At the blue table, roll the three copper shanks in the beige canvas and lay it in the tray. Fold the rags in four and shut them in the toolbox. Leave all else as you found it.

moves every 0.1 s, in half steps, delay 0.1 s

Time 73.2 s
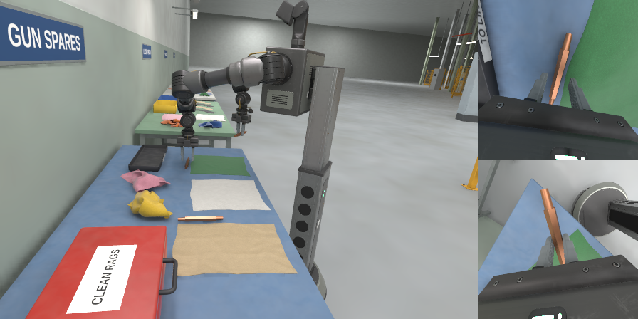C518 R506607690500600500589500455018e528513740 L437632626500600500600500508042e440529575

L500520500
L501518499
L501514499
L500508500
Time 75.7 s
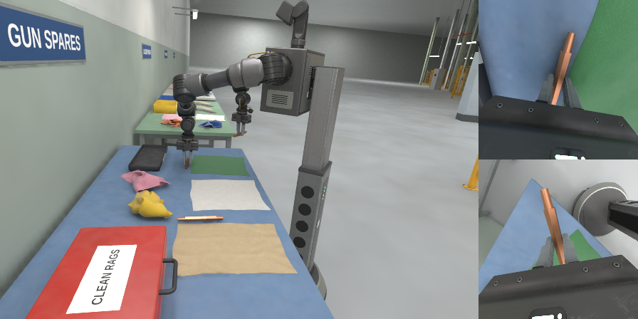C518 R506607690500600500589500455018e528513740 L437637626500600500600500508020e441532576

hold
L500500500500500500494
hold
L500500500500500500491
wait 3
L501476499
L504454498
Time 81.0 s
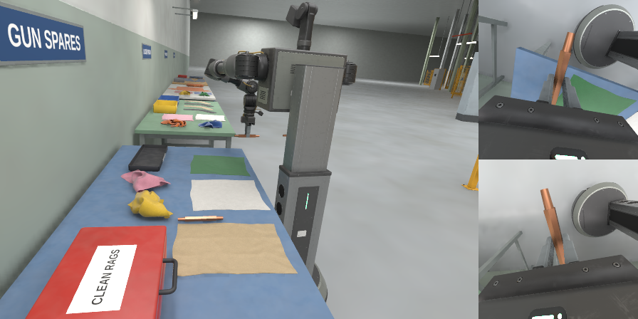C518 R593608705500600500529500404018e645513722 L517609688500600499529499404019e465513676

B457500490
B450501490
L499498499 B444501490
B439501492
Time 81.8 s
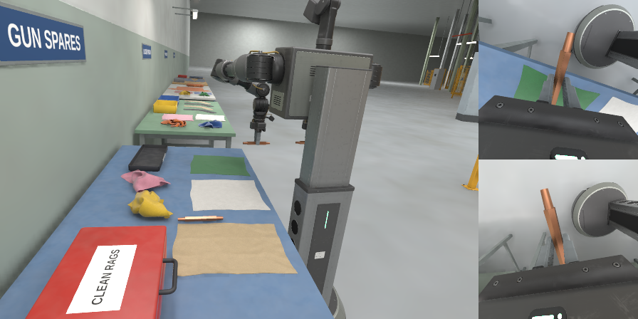C518 R609607657500600500527500404018e661513675 L533609641500600500527500404019e480513631

B425502499
B426502500
B427501501
B428501502
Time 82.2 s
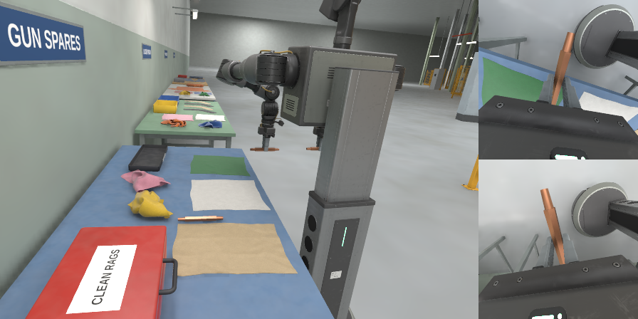C518 R617607630500600500527500404018e670513644 L541609614500600500526500404019e489513602

B432501503
B436501502
B441501502
B446501502
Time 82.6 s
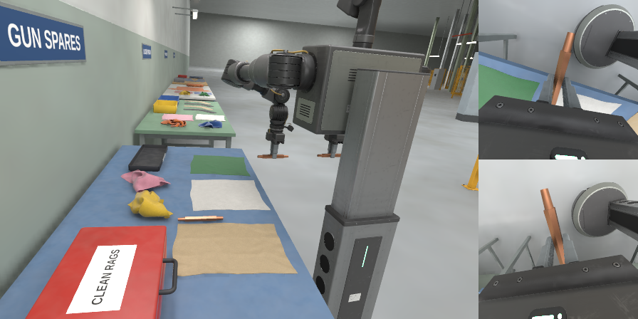C518 R625607600500600500527500404018e677513619 L549609585499600500527500404019e496513576

B453501502
B461501503
B467501503
B475501502
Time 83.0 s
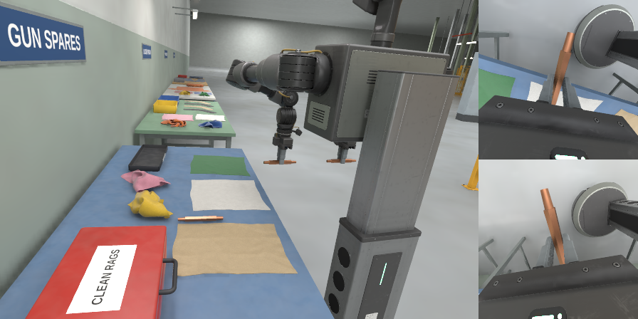C518 R630607585500600500527500404018e682513602 L554608569499600500527500404019e501513559

B483501502
B492501502
B498501503
B500501506
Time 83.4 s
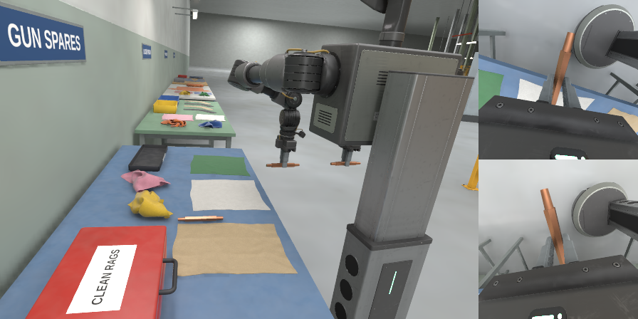C518 R630607579500600500528500404018e682513598 L554608563499600500528500404019e501513554

B500501512
B500501521
R498496496 B500501530
L497498497 B500501538
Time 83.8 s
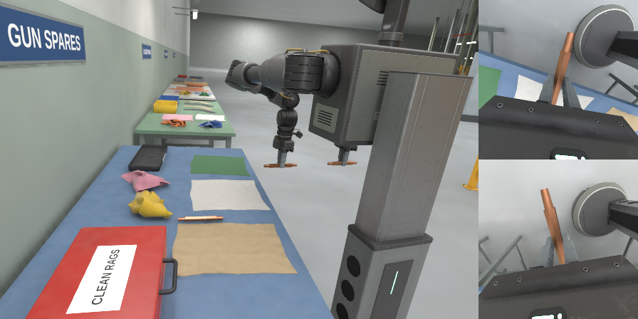C518 R624607581500600500533500406018e674513602 L549609560499600500533500406019e497513547

B500501545
L496500499 B500501551
B500501556
R499498499 B500501562
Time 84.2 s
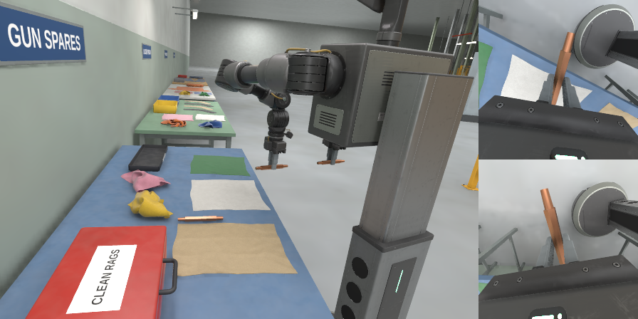C518 R607607582500600500546500411018e654513610 L536609550500600499546500411019e486513530

B500501567
B499501574
B499501578
B499501581
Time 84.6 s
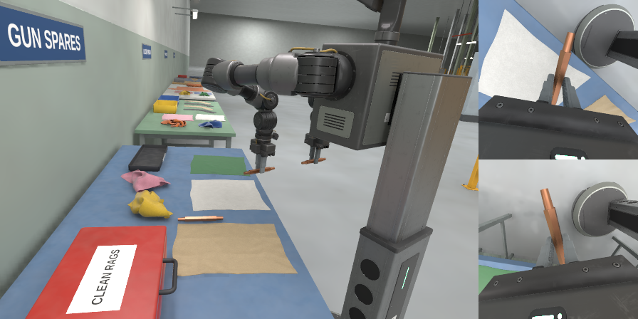C518 R584607579500600500564500423018e624513616 L521609533500600499564500423019e476513503

B500501583
B499501585
B499501586
L501498499 B499501589
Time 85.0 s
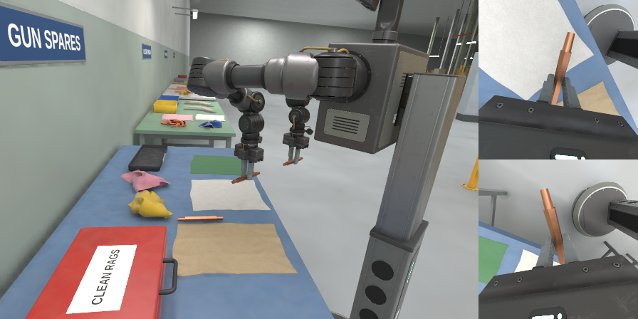C518 R558607570500600500580500441018e588513616 L508609510500600499580500440019e472513470

B499501590
B499501588
B499501587
B499501586
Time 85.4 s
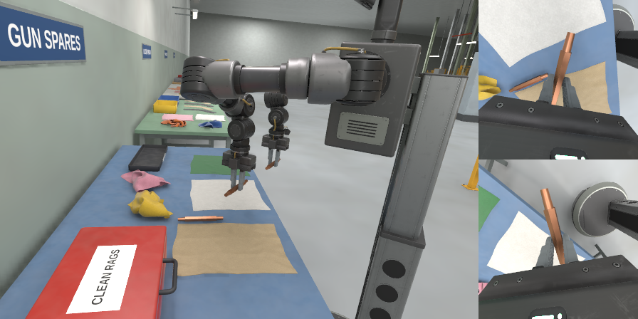C518 R537607556500600500592500460018e552513606 L502609487500600499592500460019e476513435

B499501582
B499501580
B499501575
B499502572
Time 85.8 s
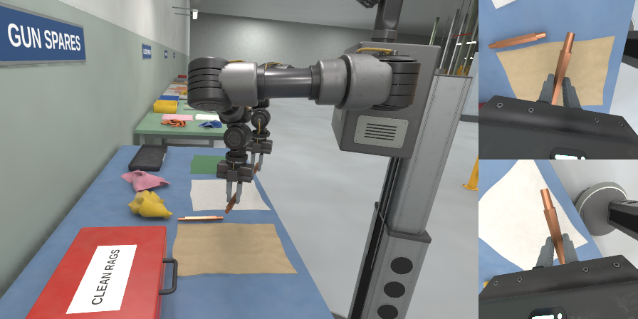C518 R519607537500600500598500483018e522513589 L501609461500600500598500483019e488513406

B499502567
B498502561
B498502556
B499502549
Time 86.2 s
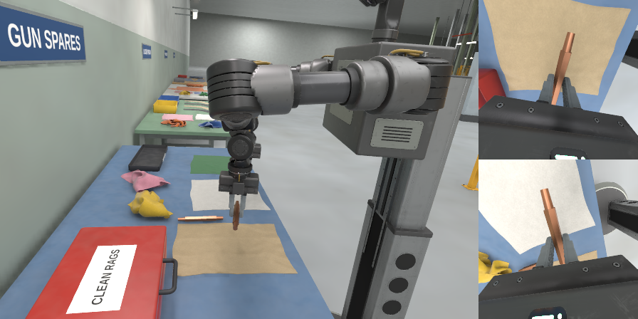C518 R508607518500600500600500502018e502513571 L505609441500600500600500501019e502513385

L501498501 B499502543
B499502535
R500498503 L500498503 B499502529
B499502521
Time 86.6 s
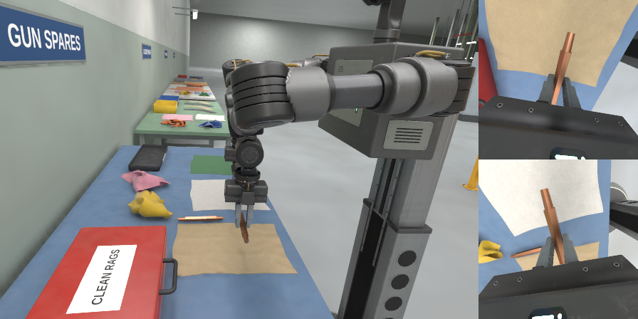C518 R503607506500600500599500513018e492513559 L509609428500600500599500513019e511513374

B499502514
R503498503 L500498503
hold
hold
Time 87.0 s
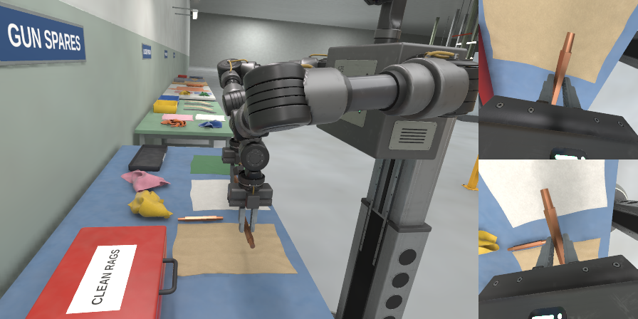C518 R502607503500600500599500517018e490513556 L511609425500600500599500517019e514513372

hold
hold
hold
L507504515 B500500500
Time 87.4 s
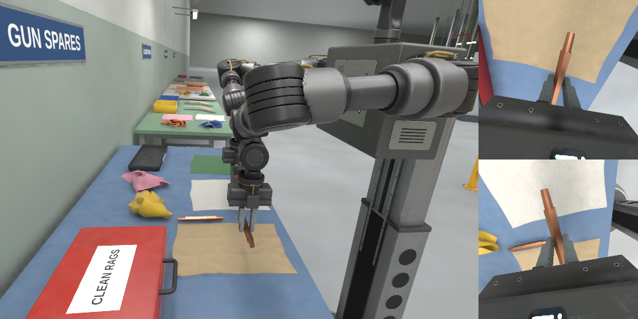C518 R502607503500600500599500517018e490513556 L510609426500600499599500517019e514513372

L515510536
L521522556500502500500
L523530566
L524540565500504500500
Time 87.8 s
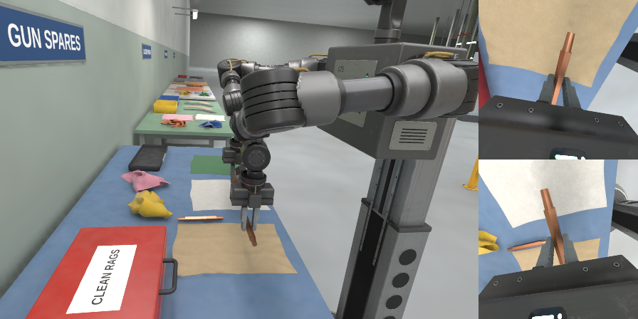C518 R502607503500600500599500517018e490513556 L514613435500600499599500516019e512518381

L523544560
L520548552
L515550545501502501500
L511554535
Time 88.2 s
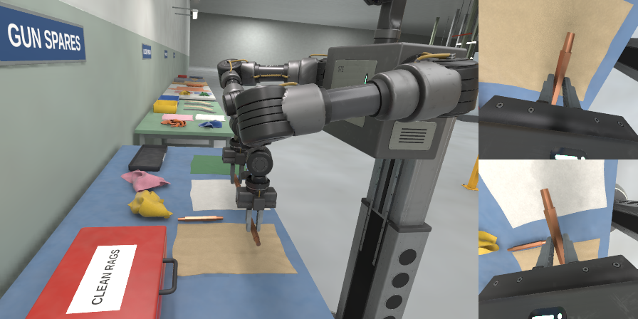C518 R502607503500600500599500517018e490513556 L518622445500600500599500514019e512527392

L509558528
L506552520500502500500e508534527
L505538513
L502520504
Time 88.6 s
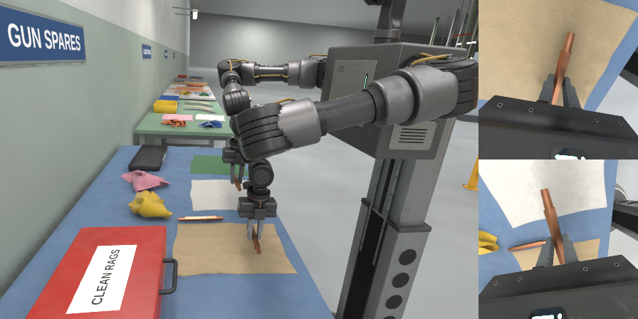C518 R502607503500600500599500517018e490513556 L519632450500600500599500513019e513534397

hold
hold
hold
hold
L500500500
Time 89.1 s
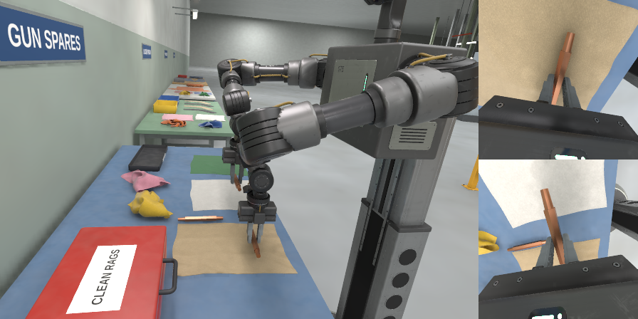C518 R502607503500600500599500517018e490513556 L519634450500600500599500513019e513535397

L500504500
L500508500
L500510500
L500508500
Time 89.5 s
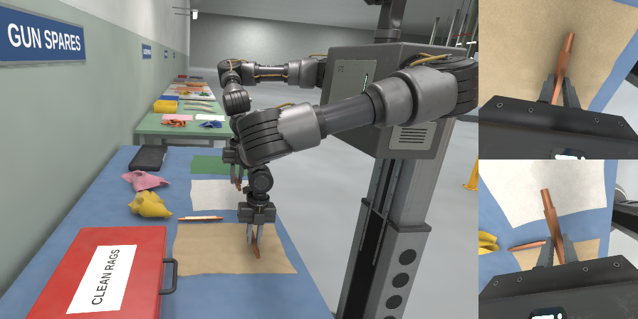C518 R502607503500600500599500517018e490513556 L519635450500600500599500513019e514536397

L501504501
L501502501
hold
L501500499500498500500
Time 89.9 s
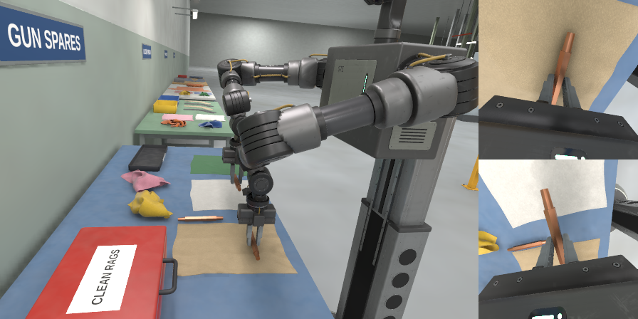C518 R502607503500600500599500517018e490513556 L519636450500600500599500513019e514537398

L500498500
hold
L500498500500500500510
L501500499500500500505
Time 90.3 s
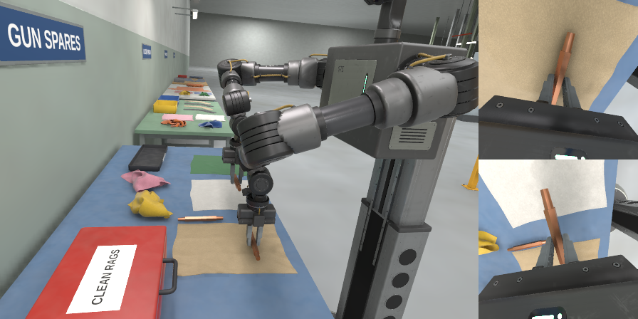C518 R502607503500600500599500517018e490513556 L519636450500600500599500514023e514537398

hold
hold
hold
hold
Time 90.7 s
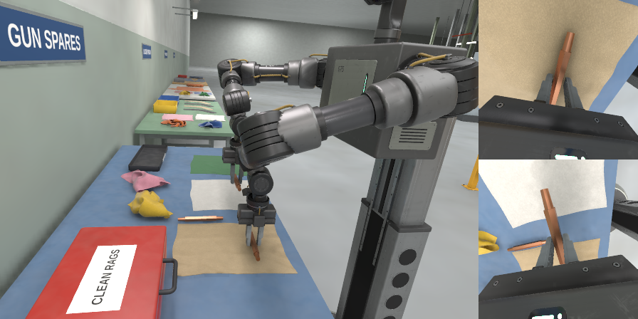C518 R502607503500600500599500517018e490513556 L519636450500600500599500514024e514537397

L500500500500500500505
hold
hold
L501498501
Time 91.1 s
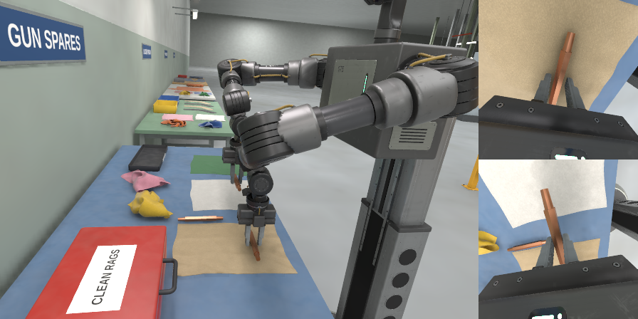C518 R502607503500600500599500517018e490513556 L519636450500600500599500514029e514537397

hold
hold
hold
hold
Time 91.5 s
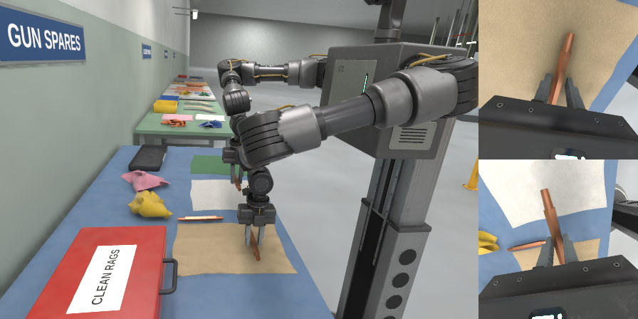C518 R502607503500600500599500517018e490513556 L519636450500600500599500514029e514537398

R504500496500502500500 L500480497
R508504491500504500500 L500460497
R512508479500504500500 L501444493
R512512467500504500500 L504442487500500500505
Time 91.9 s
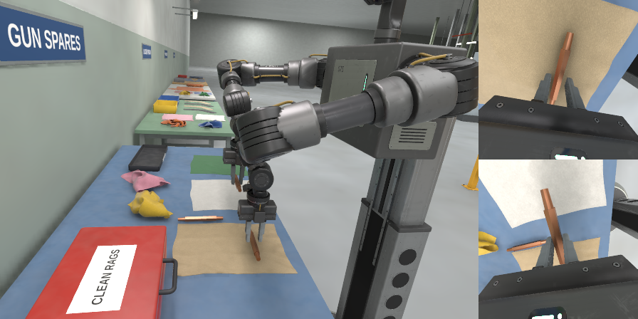C518 R504609500500600500599500515018e490514554 L519628449500600500599500514029e513533396

R510516452500504500500 L511450471
R510520440 L517462459500500500509
R513524426 L527472440e502474443
R512526418 L532476429500500500504e506476433
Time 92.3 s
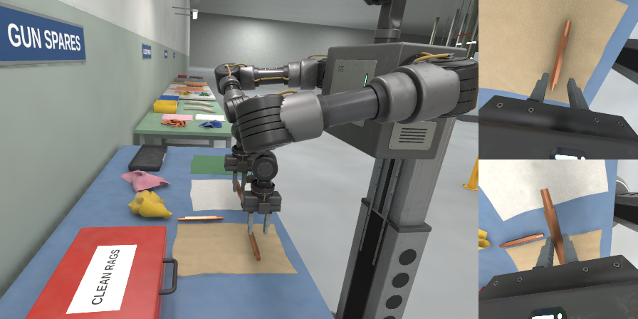C518 R506613488500600500599500513018e488518542 L523621440500600500599500514042e512527389

R512530412 L538478420e511480422
R511532411 L539480418501500499504e518484420
R511532411 L538484423
R512532415 L535486428
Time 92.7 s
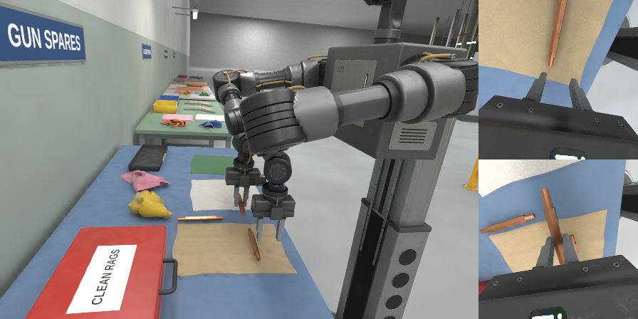C518 R508619473500600500599500513018e489524525 L529617427500600501599500514046e515523373

R512532421 L533486437
R511534425 L531486444
R510536426e524524423 L529488450
R510538429 L527490454
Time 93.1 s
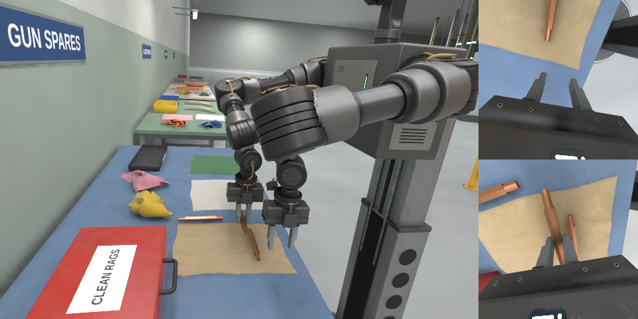C518 R510627456500600500599500513018e493530510 L536615414500600501599500514046e519522362

R507532443 L523494461
R505524460 L518496473
R502510480
hold
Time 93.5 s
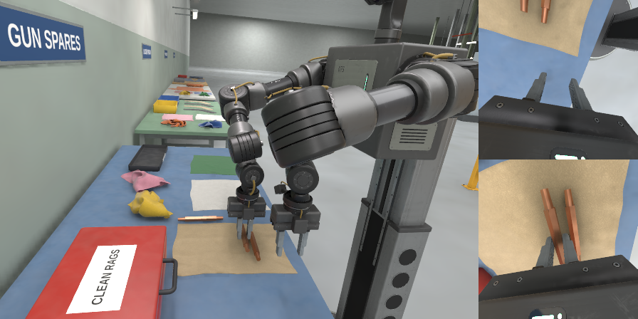C518 R511631449500600500599500513018e496534501 L538614409500600501599500514046e523521356

L499500501
L500500500
hold
hold
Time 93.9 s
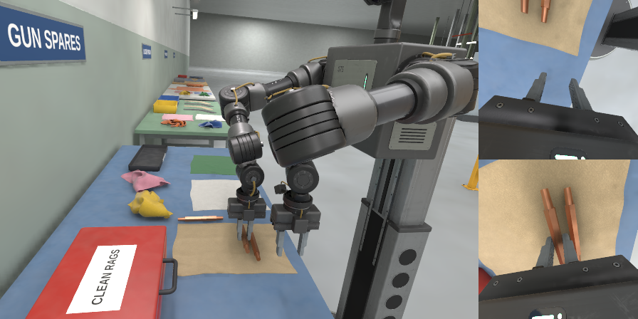C518 R511631449500600500599500513018e496534501 L538614410500600501599500514046e523521356

R500502500
R500506500
R500510500
R500510500
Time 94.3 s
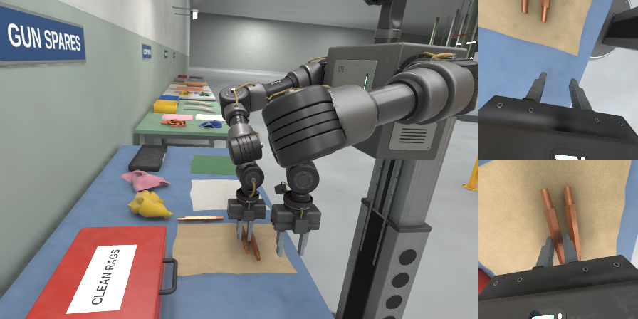C518 R511632449500600500599500513018e497535501 L538614410500600500599500514046e523521356

R500512500
R500512500
R500514500
R500512500
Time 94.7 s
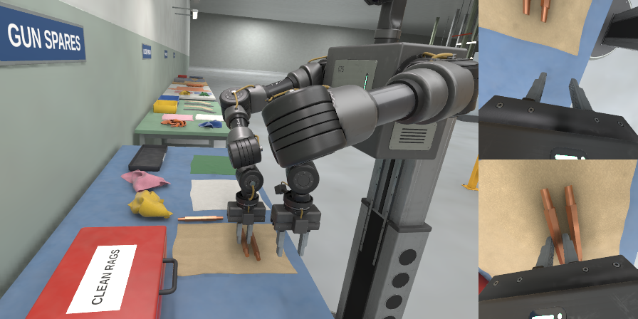C518 R511635449500600500599500513018e497536501 L538614410500600501599500514046e523521356

R500510500
R500506500
hold
hold
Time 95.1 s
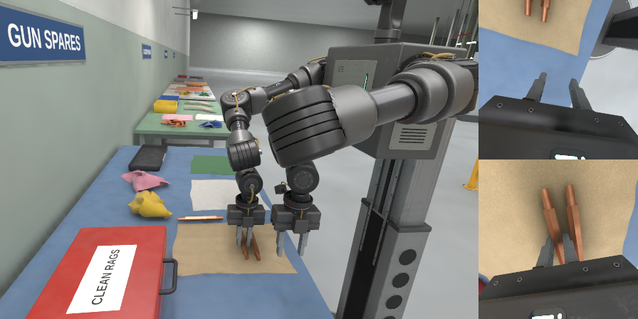C518 R511637449500600500599500513018e498538501 L538614410500600501599500514046e523521356

hold
R500500500500500500510
R500500500500500500505
hold
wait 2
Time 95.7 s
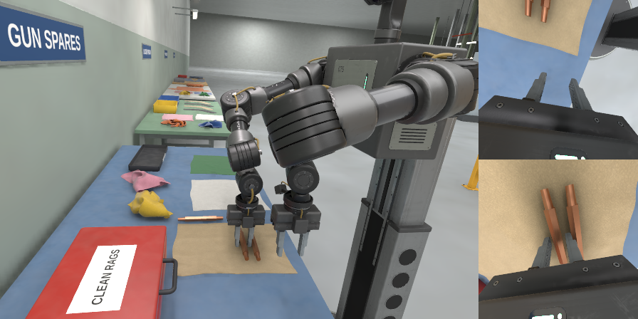C518 R511637449500600500599500513023e498538500 L538614410500600501599500514046e523521356

hold
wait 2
R501476501
R501454501501502501503
R497446503501510501500
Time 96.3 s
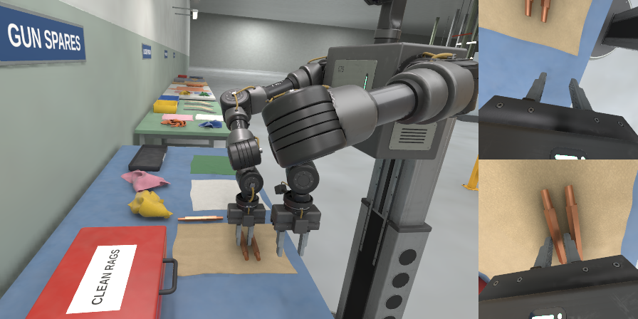C518 R511631449500600500599500512026e497535501 L538614410500600501599500514046e523521356

R494456506500520500505
R486466512500530500500
R478474517500536500503e486480523
R468480525500540500500e484474529
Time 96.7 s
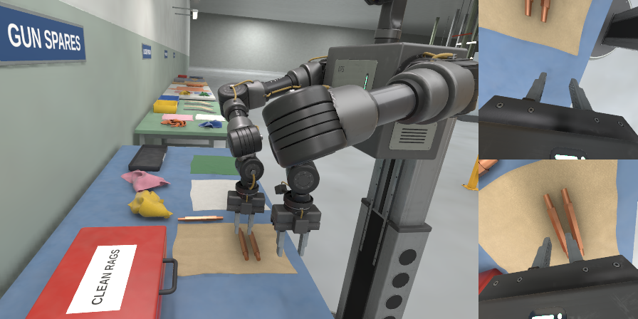C518 R508625451499600500600501492031e494531504 L538614410500600501599500514046e523521356

R461482529500540500503e482466530
R456486535501542499500e484474534
R453488535500540500503e487486537
R451492539500540500500e488494544
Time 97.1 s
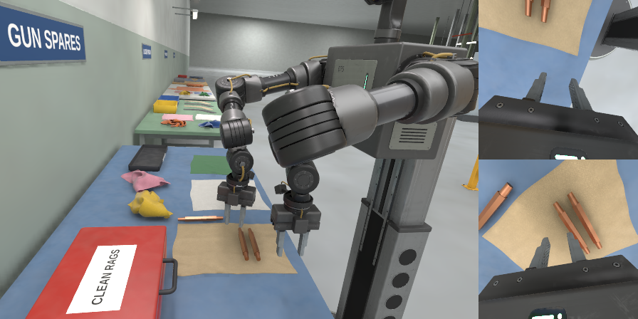C518 R499622458500600500593500464037e491526510 L538614409500600501599500514046e523521356

R453492538500540500503
R454494536500540500500
R457498533500540500500
R462500531500540500500
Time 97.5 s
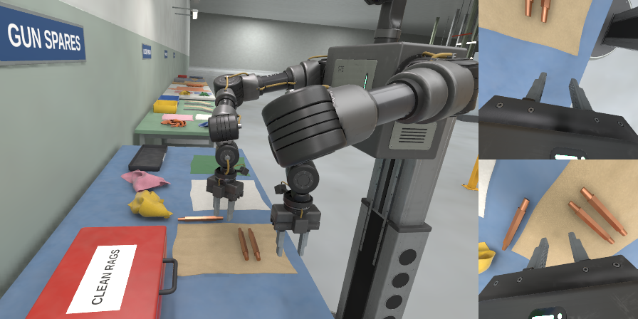C518 R491621464500600500582500443040e490526519 L538614410500600500599500514046e523521356

R465502530500540500500
R465504530500540500500
R465506530500540500500
R468508530500540500500
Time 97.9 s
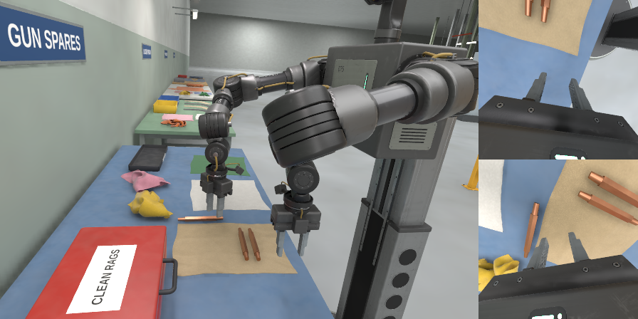C518 R484622470500600500564500423040e489527524 L538614410500600501599500514046e523521356

R468510530500538500500
R467514532499540501500
R468516530500540503500e501506523
R468518533501540501500
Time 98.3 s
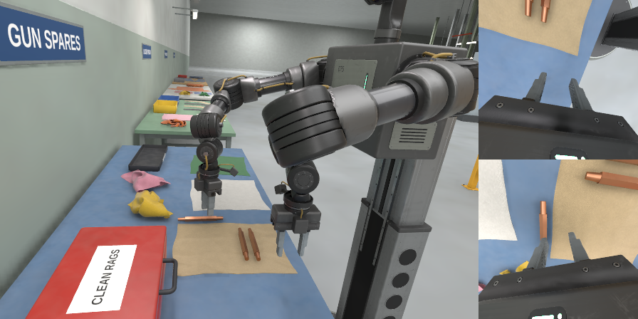C518 R478624476500600500541500409040e490530530 L538614410500600501599500514046e523521356

R470518529500538500503
R474516525500532500500
R482512519500522500500
R490506510500512500500
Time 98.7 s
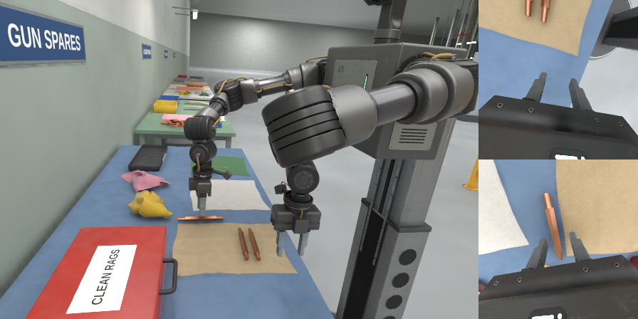C518 R472628482500600500519500402043e490532532 L538614410500600500599500514046e523521356

hold
hold
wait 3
R500504500500498500497
R501508501500498500493
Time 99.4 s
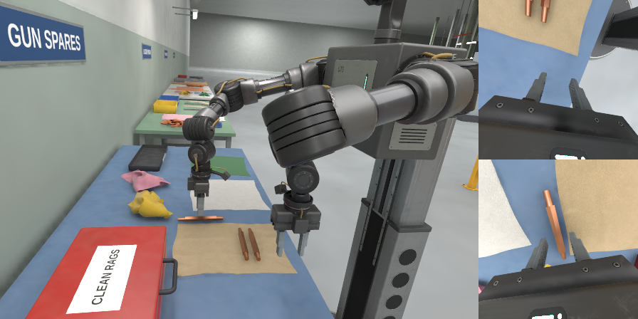C518 R472628482500600500518500402042e490532533 L538614410500600500599500514046e523521356

R503516503
R503520503499500501500
R501522501
R500522503
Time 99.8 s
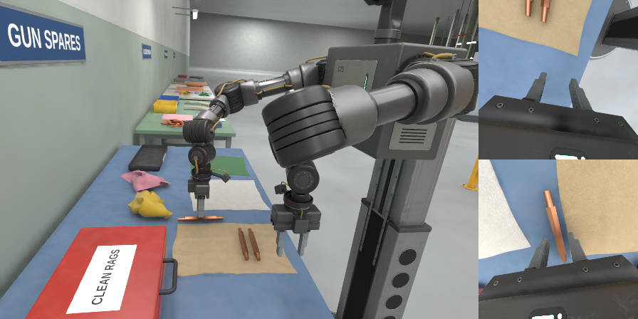C518 R473632482500600500519500402036e491534533 L538614410500600501599500514046e523521356

R499522501
R500522500
R501518499
R500512500
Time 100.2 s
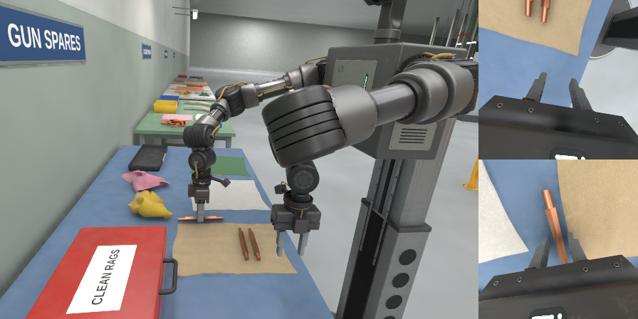C518 R473636482500600500519500402036e492537532 L538614410500600501599500514046e523521356

R500506500
hold
hold
hold
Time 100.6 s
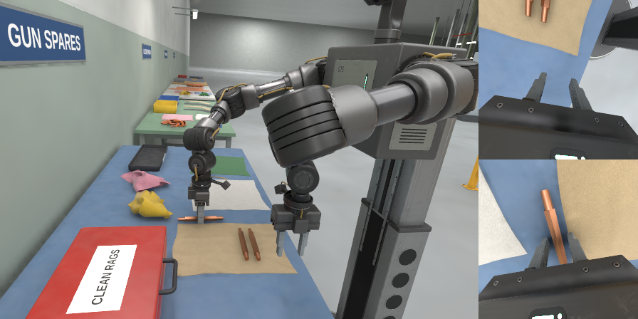C518 R473637482499600500519500402036e492537532 L538614410500600501599500514046e523521356

R500500500500500500494
hold
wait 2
R500500500500500500495
hold
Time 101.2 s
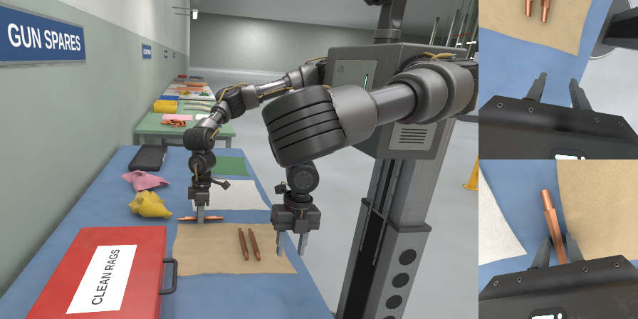C518 R473637482499600500519500402025e492538532 L538614410500600500599500514046e523521356

hold
hold
R501500501500500500495
hold
hold
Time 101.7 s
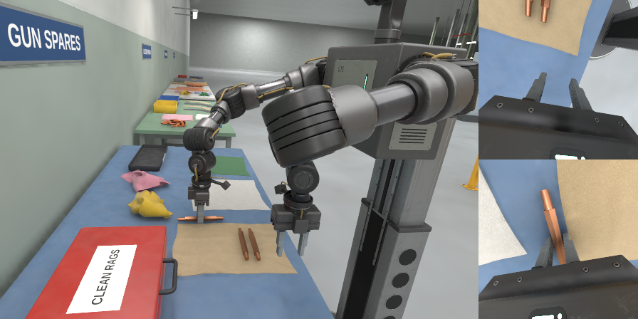C518 R473637482500600500519500402020e492538532 L538614410500600500599500514046e523521356

hold
R500498500500500500494
hold
hold
